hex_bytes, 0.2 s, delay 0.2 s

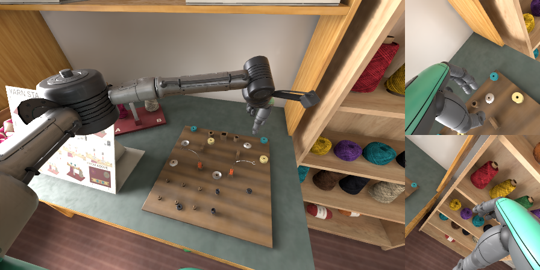R 428 73 139, -1 100 0, 21 0 98, 96, tips 15 -12 123, 21 106 124, 4 106 125, -13 107 122, -28 104 102. L 170 339 388, -2 100 0, -52 -1 -86, 40, tips 15 -19 124, 24 -74 125, 6 -74 125, -10 -40 66, -22 -39 60. Base. Head 12 39. Camera 508, -1 70 72, 100 2 0

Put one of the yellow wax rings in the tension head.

8008008008008008000008008008008008008008008008008008008008008008008C37DB9F87FF809839967800800800800800800800800800800800800800800800800800800800800
